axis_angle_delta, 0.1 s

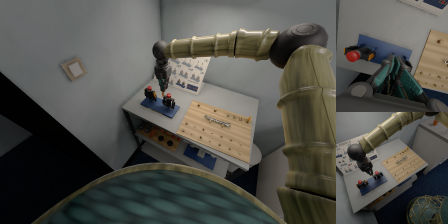R 726 197 182, 5 -3 -100, -26 -97 2, 4. Camera 126 19 683, 62 16 -76, 25 -97 0

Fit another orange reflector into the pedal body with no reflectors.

position: -0.5 0.1 -1.2; rotation: -0.38 -0.92 0.00 5.0; gripper: 0.0
